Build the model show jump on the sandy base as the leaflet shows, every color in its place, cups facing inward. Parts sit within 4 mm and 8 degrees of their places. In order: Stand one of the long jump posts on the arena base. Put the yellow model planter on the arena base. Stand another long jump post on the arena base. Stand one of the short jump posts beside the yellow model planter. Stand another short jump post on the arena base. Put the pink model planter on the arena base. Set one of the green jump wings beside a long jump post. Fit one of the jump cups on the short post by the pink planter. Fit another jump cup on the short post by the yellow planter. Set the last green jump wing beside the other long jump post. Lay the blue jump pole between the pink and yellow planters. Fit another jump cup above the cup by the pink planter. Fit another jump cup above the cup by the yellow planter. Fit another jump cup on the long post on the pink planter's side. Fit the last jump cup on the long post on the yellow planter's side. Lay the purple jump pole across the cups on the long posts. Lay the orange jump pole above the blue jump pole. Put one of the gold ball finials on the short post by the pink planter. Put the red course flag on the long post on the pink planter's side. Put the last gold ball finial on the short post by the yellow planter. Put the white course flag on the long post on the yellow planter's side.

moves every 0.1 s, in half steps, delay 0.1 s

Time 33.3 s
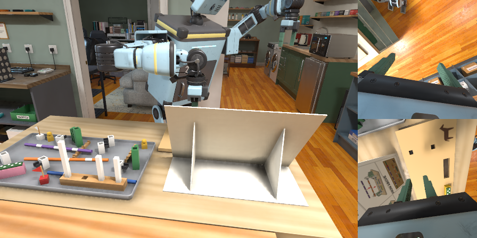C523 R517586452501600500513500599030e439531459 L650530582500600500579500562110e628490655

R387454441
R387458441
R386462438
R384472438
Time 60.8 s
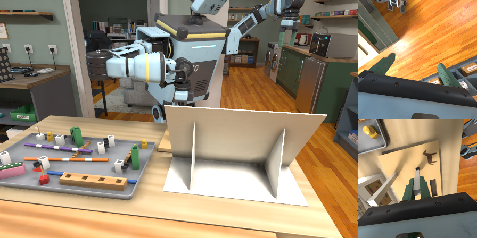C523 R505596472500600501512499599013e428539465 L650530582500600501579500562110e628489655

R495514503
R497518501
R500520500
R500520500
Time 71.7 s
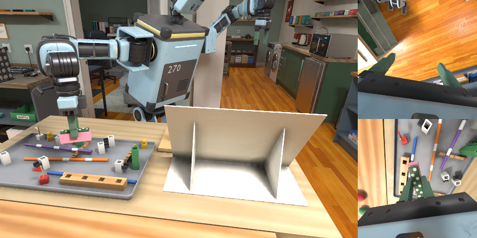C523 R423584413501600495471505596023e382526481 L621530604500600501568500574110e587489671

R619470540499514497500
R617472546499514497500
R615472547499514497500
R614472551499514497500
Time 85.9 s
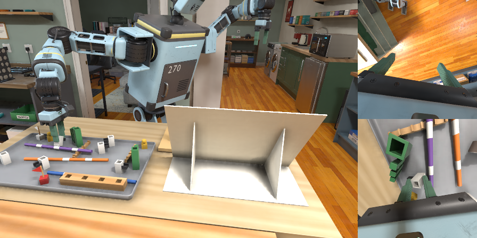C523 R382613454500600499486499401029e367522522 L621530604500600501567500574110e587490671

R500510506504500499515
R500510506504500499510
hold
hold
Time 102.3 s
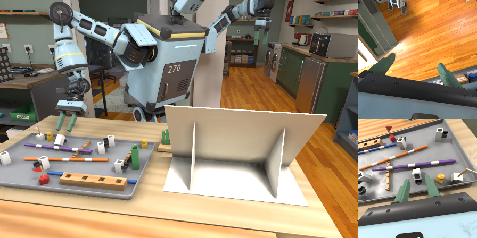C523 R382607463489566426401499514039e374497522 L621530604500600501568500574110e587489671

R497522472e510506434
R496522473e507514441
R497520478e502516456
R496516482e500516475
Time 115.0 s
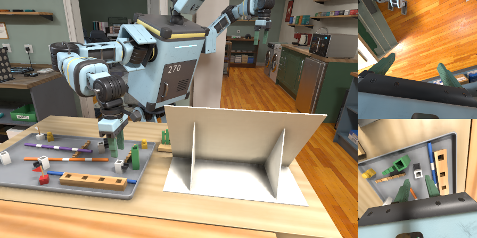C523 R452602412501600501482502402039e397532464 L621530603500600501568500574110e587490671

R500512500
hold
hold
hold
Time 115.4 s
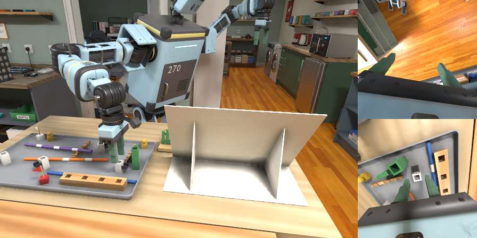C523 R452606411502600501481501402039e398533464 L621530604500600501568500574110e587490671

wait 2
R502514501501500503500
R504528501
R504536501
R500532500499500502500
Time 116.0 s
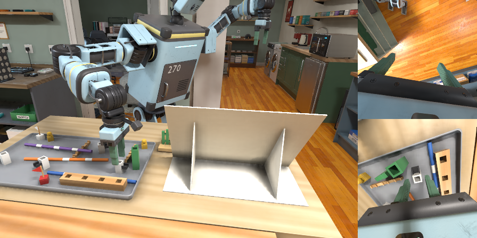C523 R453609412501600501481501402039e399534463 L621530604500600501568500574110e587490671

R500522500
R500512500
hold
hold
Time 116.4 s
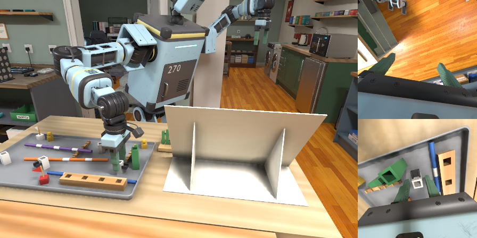C523 R453614412500600501481501402039e400536462 L621530604500600501568500574110e587490671

R500500500500500500461
hold
hold
hold
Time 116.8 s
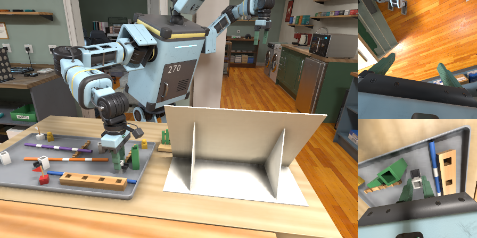C523 R453614412500600501481501402023e400536462 L621530604500600501568500574110e587490671

hold
hold
R500482500
R500460500
R502430501
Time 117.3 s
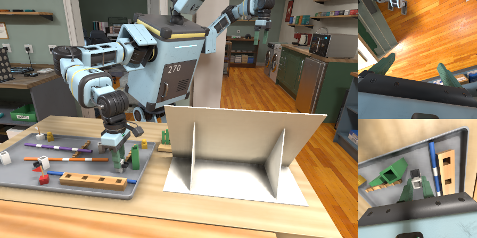C523 R453611412500600501481501402022e400535462 L621530603500600501568500574110e587490671

R506404502500498500500
R521388507501492498500
R535384514503486499500
R552390520502478501500
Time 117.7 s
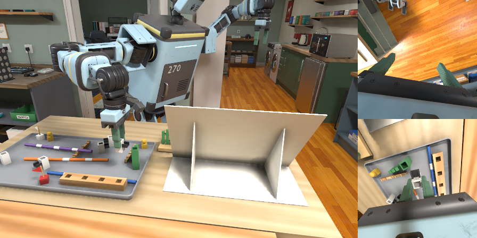C523 R456590413501600501485501401022e398532464 L621530604500600501568500574110e587489671

R564404522499472502500
R580420527500462500500
R587436529502456501500e562512462
R589450530502450501500
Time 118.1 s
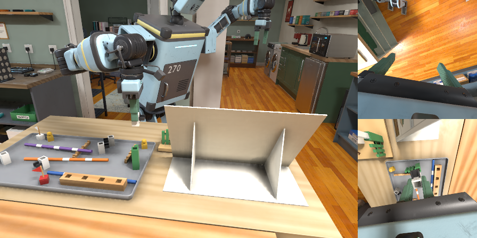C523 R468572417500600500504500400022e405534459 L621530604500600501568500574110e587489671

R589460530500446500500
R587472531500442500500
R587480531500440500500e568496474
R585490529501440498500e560484480
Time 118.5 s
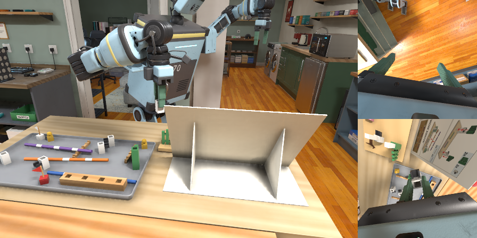C523 R489563425500600501548501412022e420536451 L621530604500600501568500574110e587489671

R585500529501438498500e561480483
R583508528500436500500e562484485
R581510528500436500500e568490487
R580512527501436498500e562488491
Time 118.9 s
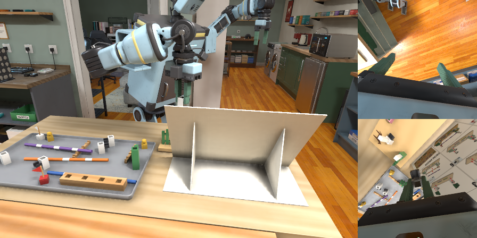C523 R507563431499600501583501444022e434533447 L621530604500600501568500574110e587489671

R580514527501436498500e563490494
R580510527501436498500e569494496
R579514529500434500500e572502499
R581512528498434499500e573502502
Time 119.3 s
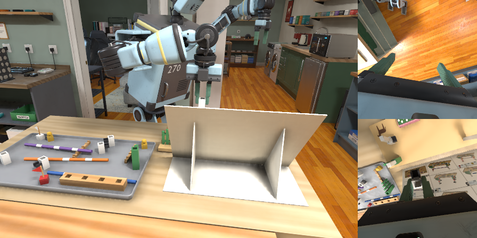C523 R522565436499600501598501483022e448531446 L621530604500600501568500574110e587489671

R581512528498436499500e574502506
R579514529500436500500e575502510
R581510529501436498500
R581514529501436498500
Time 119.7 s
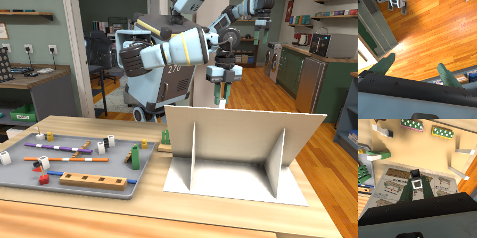C523 R541568443499600501593501536022e465531447 L621529604500600500568500574110e587489671

R583514528499436497500
R587512529498438499500
R587512531500440500500
R590512533501442498500
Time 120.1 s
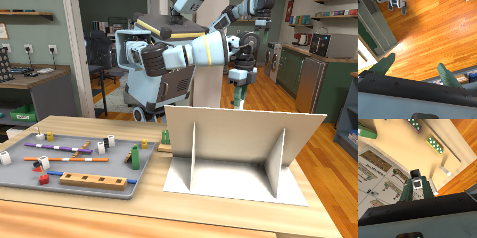C523 R557571449499600501571500571022e482532452 L621530603500600501568500574110e587489671

R593512531499444497500
R595514532499448497500
R596516535499450497500
R587520531498458499500
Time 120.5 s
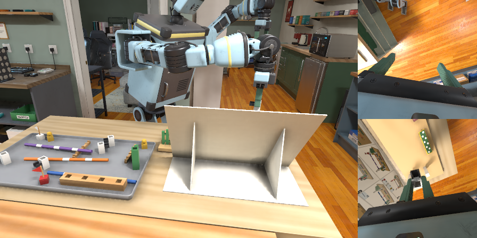C523 R579574457500600501532499595022e501531464 L621530603500600501568500574110e587489671

R570524524498470499500
R542532514498484499500
R517536506
R503526499501498498500
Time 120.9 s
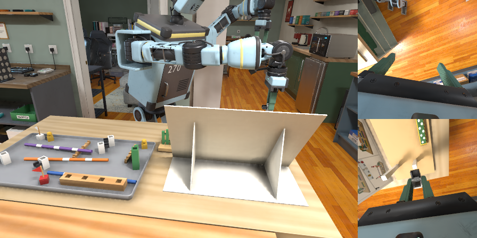C523 R592580462500600500513500599022e517530480 L621530604500600501568500574110e587489671

R501512496
hold
hold
hold
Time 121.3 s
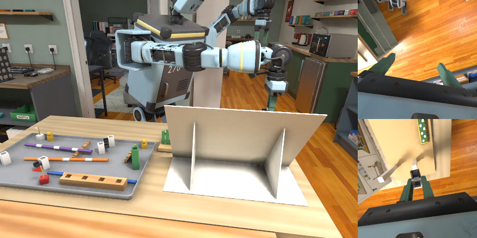C523 R592582461501600501512499599022e517532480 L621530604500600501568500574110e587489671

hold
hold
R489502501499500502500
R478502501
R475506500e466504457
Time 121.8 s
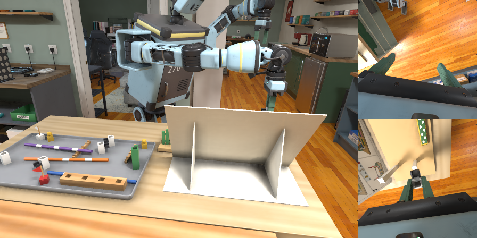C523 R591583462500600500512500599022e516533479 L621530604500600500568500574110e587489671

R477510501e468504464
R483514501
R492512499
R496520501
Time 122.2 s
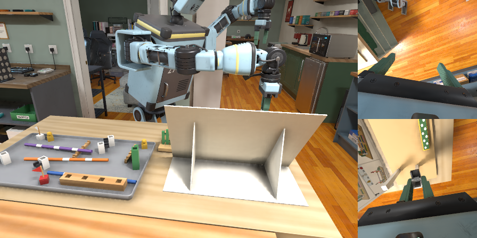C523 R586585462500600500512500599022e510534472 L621529603500600500568500574110e587490671

R498520499
R500512500
hold
hold
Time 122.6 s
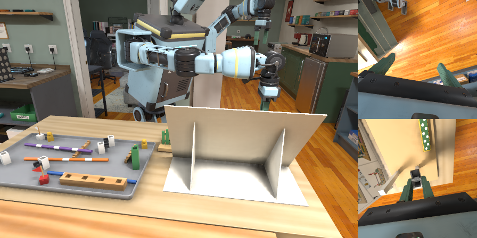C523 R586588461500600500512500599022e509536471 L621530603500600501568500574110e587490671

R500516500
R500532500
R500550500
R500558500
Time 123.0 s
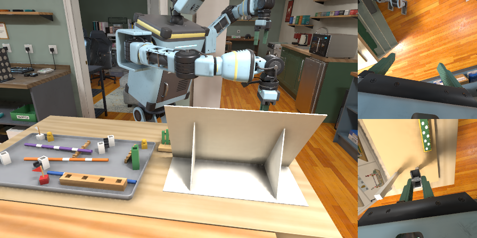C523 R586593462500600500512500599022e509538471 L621530604500600501568500574110e587490671

R500566500
R501562498498500499500
R500550500
R500536500
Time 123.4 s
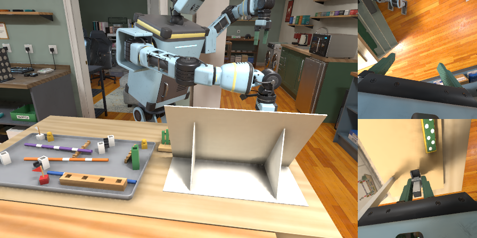C523 R586606462500600500512500599022e510545473 L621530604500600501568500574110e587490671

R500520500
R500510500
hold
hold
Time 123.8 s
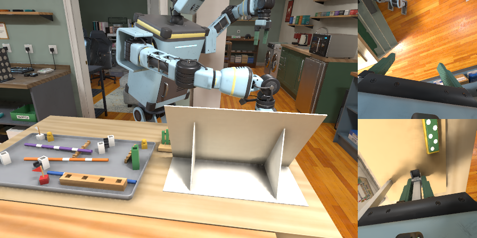C523 R586610462500600500512500599022e510548474 L621530604500600501568500574110e587489671

R500502500500500500517
hold
hold
hold
hold
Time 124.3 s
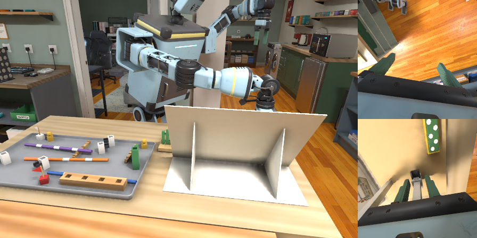C523 R586610461500600500512500599039e510548474 L621530604500600501568500574110e587490671

hold
R500482500
R500460500
R500432500e496462488
R496414501e492452485
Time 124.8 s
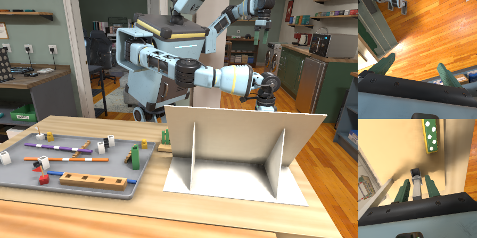C523 R586606462500600500512500599039e510546473 L621530603500600501568500574110e587490671

R482408498500496500500e478454471
R461420497502490501500e459466459
R430444493502482501500e429482440
R406462489500474500500e407492433
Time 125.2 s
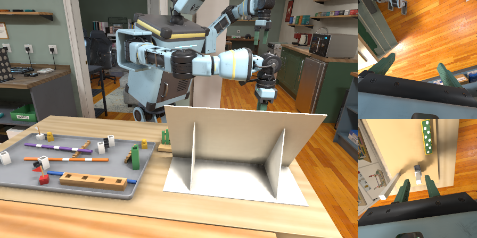C523 R582588461500600500509500600039e505537467 L621530604500600501568500574110e587490671

R391476486500466500500e395498435
R387478483502460501500
R388482481501458503500
R391484480501454503500
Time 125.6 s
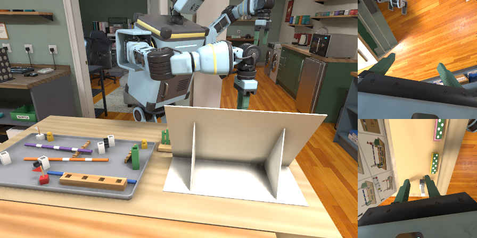C523 R560581458501600500485501599039e483536453 L621530603500600500568500574110e587489671

R394482477502452501500
R397482474502452501500
R398482470499450502500e401488488
R401482469499448502500
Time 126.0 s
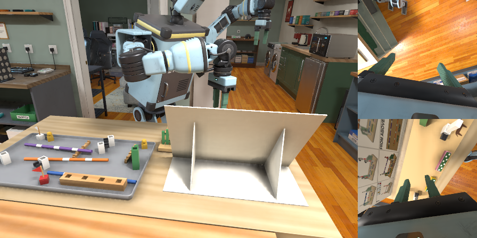C523 R537577453501600500453500588039e461535447 L621530604500600500568500574110e587489671

R403482467502448501500
R402488465502450501500
R402490460500450500500
R402494458499450502500
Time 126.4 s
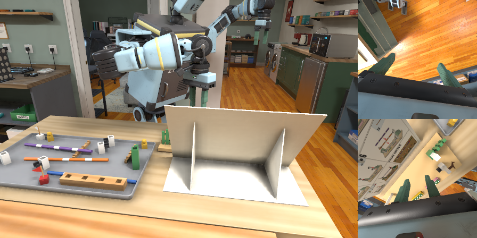C523 R516574446501600501423500564039e440534446 L621530604500600500568500574110e587489671

R405498455499450502500
R406500453500452500500
R403500448500454500500
R403500444500456500500
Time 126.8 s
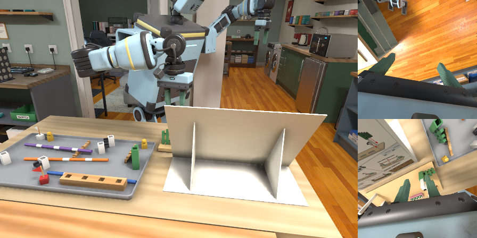C523 R496573436501600501405500532039e421533451 L621530604500600500568500574110e587489671

R402502439499458502500
R405504438499462502500
R417508445500470500500
R431514454500478500500
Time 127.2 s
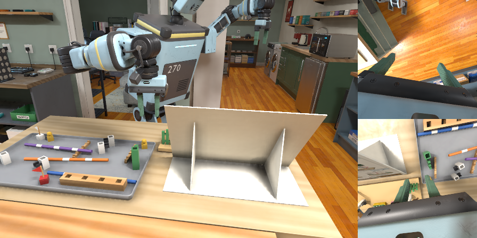C523 R475573424500600501400500502039e407532457 L621530604500600500568500574110e587489671

R457524471500488500500
R483532488
R497526497497498501500
R501512498
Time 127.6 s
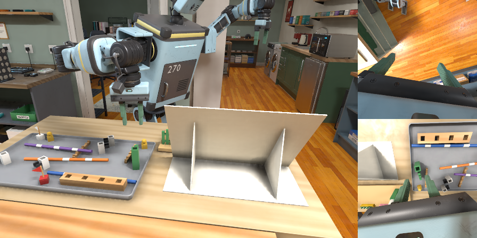C523 R465578417501600502400501491039e402532460 L621530604500600500568500574110e587489671

R500504500
hold
hold
hold
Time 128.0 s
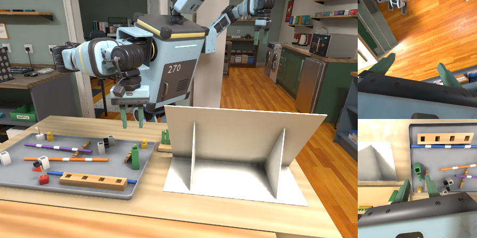C523 R465580417500600500400500491039e402532461 L621530604500600501568500574110e587489671

hold
R501516498
R501534498
R500552500501500503500
R500562500
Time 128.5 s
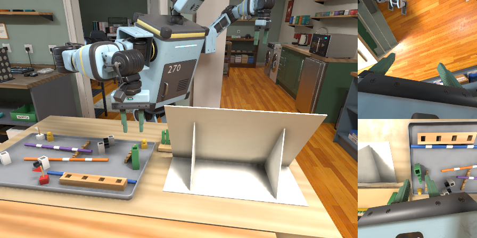C523 R465583416500600500400500491039e402533461 L621530604500600501568500574110e587489671

R500568500500500500500
R500566500
R500560500
R500552500
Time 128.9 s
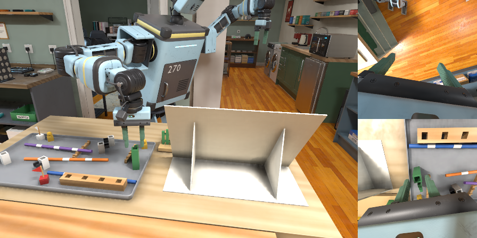C523 R465599417500600501400500491039e403535460 L621530604500600501568500574110e587489671

R500534500
R500516500
hold
hold
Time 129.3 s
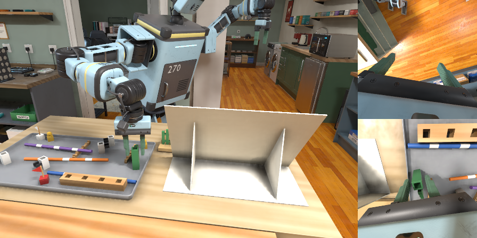C523 R465605417500600501400500491039e403536460 L621530604500600501568500574110e587489671

R500500500500500500461
hold
hold
hold
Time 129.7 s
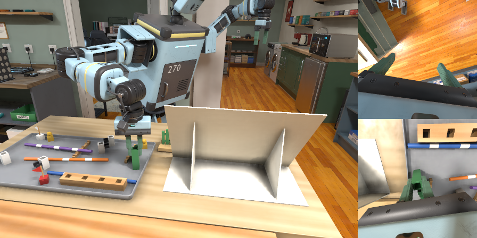C523 R465605417500600501400500491022e403536460 L621530604500600501568500574110e587489671

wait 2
R500482500
R500458500
R500426500
R502400501
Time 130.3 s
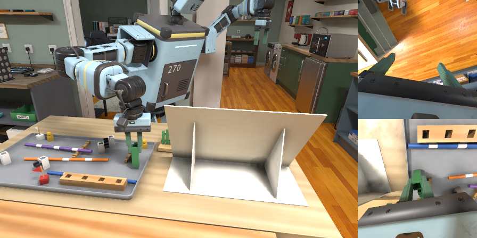C523 R465601416500600501400500491022e403535460 L621530603500600501568500574110e587489671

R510380501
R521374505
R544378508
R559386512
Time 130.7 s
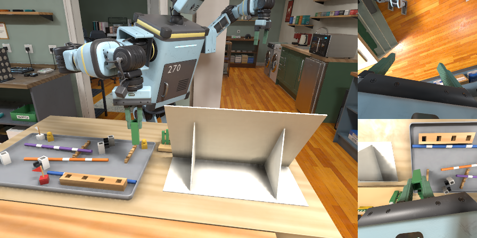C523 R467577417500600500400500491022e404533459 L621530604500600501568500574110e587489671

R559408512
R549426510e553484476
R544438508e547476480
R548436508e546458484
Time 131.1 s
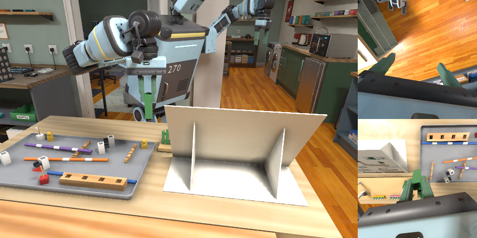C523 R479556419499600500400499491022e417531453 L621530603500600501567500574110e587489671

R556436510500500500500e549446487
R560430510e547438493
R552450509e542454495
R540470507e533472496
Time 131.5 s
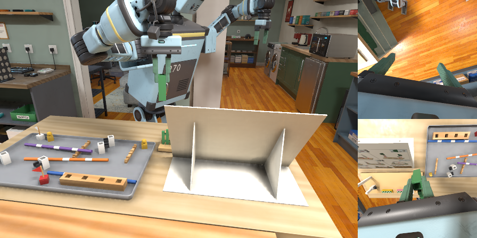C523 R490542421500600500400500491022e427520450 L621529604500600500568500574110e587489671

R522488503e517482499
R508500501e504490501
hold
hold
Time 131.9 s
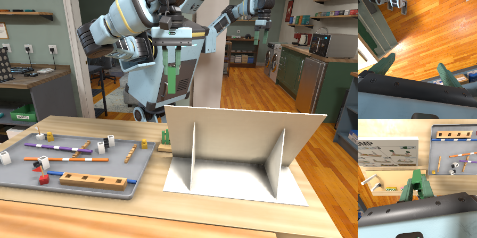C523 R496538422500600500400500491022e432515450 L621529603500600500568500574110e587489671

R500502500
hold
B501501500
B507505499
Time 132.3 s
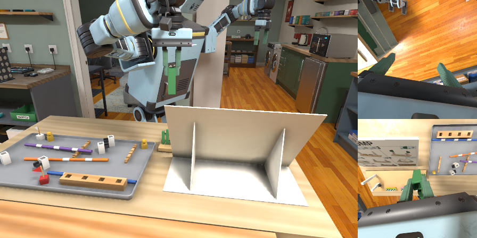C523 R496538422500600500400500491022e432516450 L621530604500600501568500574110e587489671

B516512497
R506500500500500500500 B522516496
R511502499 B520514497
B511508499
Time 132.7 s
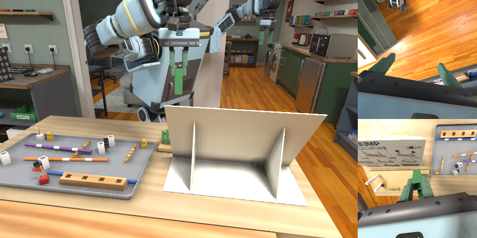C523 R503538421500600500400500492022e437516449 L630530601500600501568500573110e594489670

hold
hold
hold
hold
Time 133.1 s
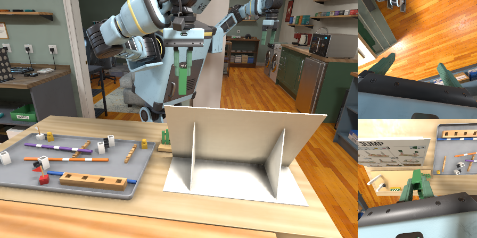C523 R504538421500600500400500492022e440516449 L630529601500600500568500573110e598489669

hold
hold
hold
hold
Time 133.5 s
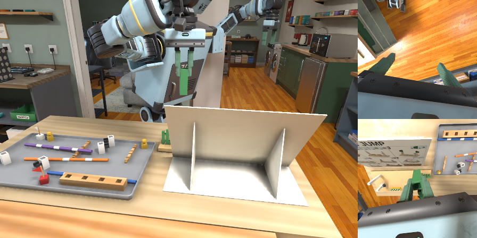C523 R505539421500600500400500492022e440516449 L631530601500600501568500573110e598489669

hold
R512494502500504500500
R523488506500510500500e520484498
R547494512500520500500e530474499
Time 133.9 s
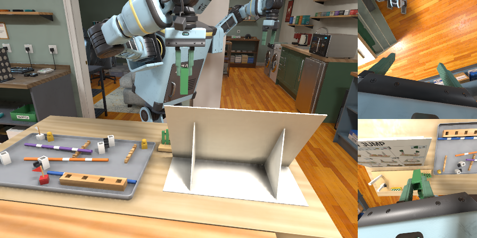C523 R506538421500600500400500494022e441515449 L631530601500600501568500573110e598489669

R571506515500532500500e544464500
R587516519500542500500
R591520518500550500500
R588526519500556500500
